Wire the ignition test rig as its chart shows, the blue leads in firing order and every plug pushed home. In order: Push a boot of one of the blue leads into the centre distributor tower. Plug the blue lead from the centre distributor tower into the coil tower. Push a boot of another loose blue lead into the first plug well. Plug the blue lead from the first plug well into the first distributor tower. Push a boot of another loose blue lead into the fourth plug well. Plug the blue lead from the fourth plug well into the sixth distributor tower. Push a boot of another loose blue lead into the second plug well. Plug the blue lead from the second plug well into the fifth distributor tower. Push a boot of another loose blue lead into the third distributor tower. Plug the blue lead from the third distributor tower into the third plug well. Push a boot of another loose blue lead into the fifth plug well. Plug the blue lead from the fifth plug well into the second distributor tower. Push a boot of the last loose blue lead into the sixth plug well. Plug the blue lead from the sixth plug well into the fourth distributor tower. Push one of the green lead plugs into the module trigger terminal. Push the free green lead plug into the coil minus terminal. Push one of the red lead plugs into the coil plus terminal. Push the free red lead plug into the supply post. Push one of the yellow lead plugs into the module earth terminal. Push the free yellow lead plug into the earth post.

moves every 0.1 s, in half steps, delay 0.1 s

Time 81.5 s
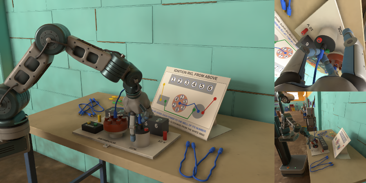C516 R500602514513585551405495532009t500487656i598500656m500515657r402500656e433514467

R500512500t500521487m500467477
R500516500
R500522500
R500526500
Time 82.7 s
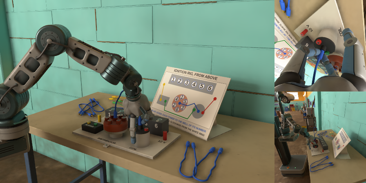C516 R500604514514584552405496532008t500487656i598500656m500515657r402500656e433515467

R500500502t500505497m500491495
Rt500499500m500501500
R500502502t500497500m500503500
Rt500496500m500505500
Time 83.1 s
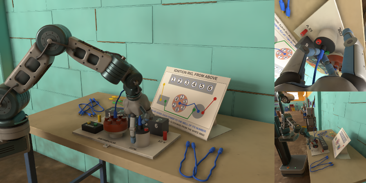C516 R500604514513585551405495532013t500485656i598500656m500517658r402500656e433515467

hold
hold
Rt500498501i511500494m500502500r489500494
R500498498t500497501i515500491r484500490
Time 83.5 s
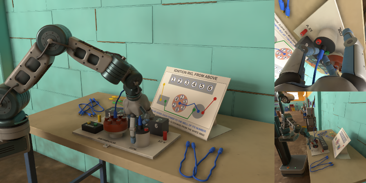C516 R500604514513585551405495532020t500482656i599500655m500521657r401500655e433515467

R499486494t500497501i515500491m500501500r483500489
R497470486i514500490r484500489
R493450471498500502500i511500492r488500491
R487438452494500503500t500499500i509500493
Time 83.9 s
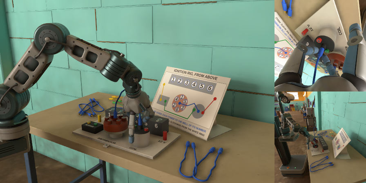C516 R500598511513585551405495532024t500479657i617500644m500522657r381500642e431513466

R477438429485500505500i506500495r495500496
R471444412479500506500i504500496
R466446406477500506500
R459448411475502507500
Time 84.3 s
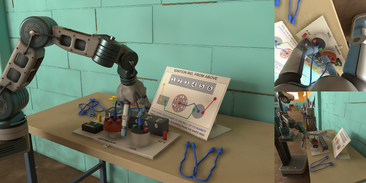C516 R494586494510591539406497533024t500478657i623500638m500522657r376500638e422507461

R432456443472512513500
R405464486470522517500
R388476528472528515500
R384486554474532513500i500500501
